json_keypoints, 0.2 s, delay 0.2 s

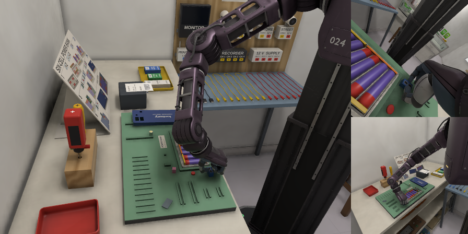R 358 -174 29, 0 0 -100, -86 52 0, 4, tips 14 25 90, 15 48 91, 6 36 61, -8 34 54, -18 33 49. Base. Camera 871 126 603, -62 -56 -55, -70 71 7
{"arm": {"points": [357.6, -173.4, 149.4, 368.1, -179.9, 29.4, 347.3, -167.4, 29.4], "thumb": [14.3, 25.5, 90.1], "index": [15.3, 48.3, 91.3], "middle": [5.6, 36.5, 60.6], "ring": [-8.4, 34.0, 53.9], "little": [-17.7, 33.0, 49.0]}, "base": [0.0, 0.0, 0.000]}

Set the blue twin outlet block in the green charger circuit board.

{"arm": {"points": [357.6, -173.6, 158.3, 366.2, -178.9, 38.3, 349.1, -168.6, 38.3], "thumb": [15.3, 29.5, 89.1], "index": [16.5, 43.9, 89.3], "middle": [5.6, 36.4, 56.7], "ring": [-8.4, 33.9, 50.5], "little": [-17.7, 33.0, 47.0]}, "base": [0.0, -0.1, 0.000]}
